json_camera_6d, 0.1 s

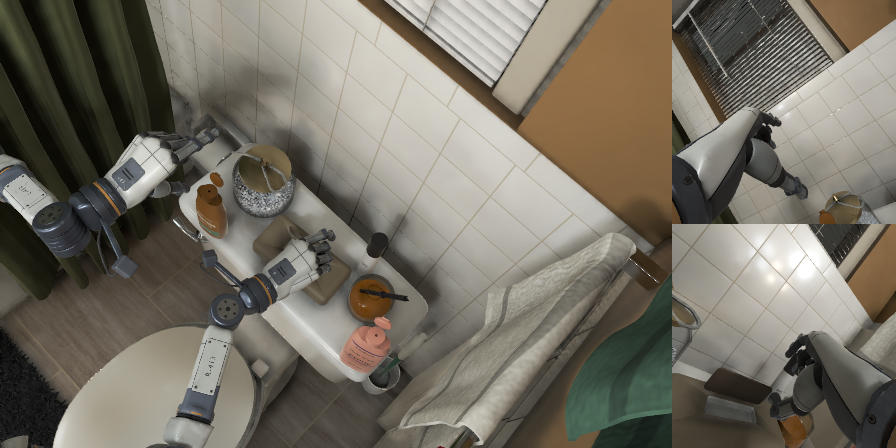R -33 51 1169, 50 -11 86, 62 -65 -44, 41, tips 15 8 117, 15 86 119, 6 44 75, -10 40 66, -21 39 59. L -213 -97 959, 52 -23 82, -52 68 52, 72, tips 16 12 123, 15 -105 124, 6 -44 74, -10 -40 66, -21 -39 60. Camera 1505, 13 -40 -91
{"right": {"position": [-0.033, 0.051, 1.169], "rotation": [-0.605, -0.755, 0.253, 0.622, -0.647, -0.440], "gripper": 0.041, "thumb": [0.015, 0.008, 0.117], "index": [0.015, 0.086, 0.119], "middle": [0.006, 0.044, 0.075], "ring": [-0.010, 0.040, 0.066], "little": [-0.021, 0.039, 0.059]}, "left": {"position": [-0.213, -0.097, 0.959], "rotation": [0.679, 0.695, -0.237, -0.517, 0.681, 0.519], "gripper": 0.072, "thumb": [0.016, 0.012, 0.123], "index": [0.015, -0.105, 0.124], "middle": [0.006, -0.044, 0.074], "ring": [-0.010, -0.040, 0.066], "little": [-0.021, -0.039, 0.060]}}

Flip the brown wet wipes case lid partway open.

{"right": {"position": [-0.050, 0.069, 1.126], "rotation": [-0.651, -0.724, 0.227, 0.574, -0.666, -0.476], "gripper": 0.065, "thumb": [0.011, -0.010, 0.124], "index": [0.015, 0.103, 0.125], "middle": [0.006, 0.044, 0.075], "ring": [-0.010, 0.040, 0.067], "little": [-0.021, 0.039, 0.059]}, "left": {"position": [-0.213, -0.097, 0.959], "rotation": [0.678, 0.696, -0.237, -0.519, 0.681, 0.517], "gripper": 0.072, "thumb": [0.016, 0.013, 0.123], "index": [0.015, -0.105, 0.124], "middle": [0.006, -0.044, 0.074], "ring": [-0.011, -0.041, 0.065], "little": [-0.021, -0.039, 0.060]}}
